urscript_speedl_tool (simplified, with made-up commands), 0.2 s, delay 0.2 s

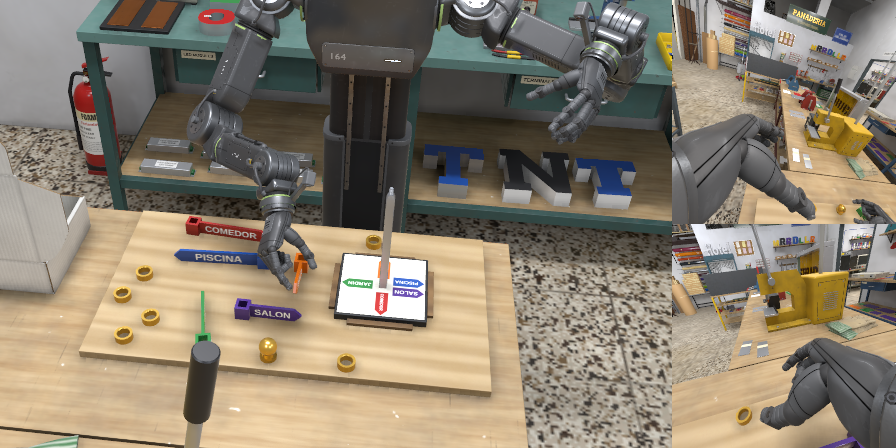R -38 976 1037, 58 68 -45, -61 -1 -79, 37, tips 13 5 104, 13 73 106, 5 36 63, -8 34 56, -17 33 50. L 346 658 1082, -82 55 -15, -18 0 98, 81, tips 13 10 103, 18 -89 104, 3 -89 105, -11 -90 102, -24 -88 86. Base. Camera 1154, 2 64 77, 100 -3 0

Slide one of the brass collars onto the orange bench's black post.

right: speedl(in_tool([-0.035, 0.011, 0.218, 0.00, 0.00, 0.00]), a=5)
right: rq_move(139)
right: set_thumb([0.000, 0.000, 0.000])
right: set_index([0.000, 0.000, 0.000])
right: set_middle([0.000, 0.000, 0.000])
right: set_ring([0.000, 0.000, 0.000])
right: set_little([0.000, 0.000, 0.000])
left: speedl(in_tool([0.000, 0.000, 0.000, 0.00, 0.00, 0.00]), a=5)
left: rq_move(0)
left: set_thumb([0.000, 0.000, 0.000])
left: set_index([0.000, 0.000, 0.000])
left: set_middle([0.000, 0.000, 0.000])
left: set_ring([0.000, 0.000, 0.000])
left: set_little([0.000, 0.000, 0.000])
set_base([0.000, 0.000, 0.00])
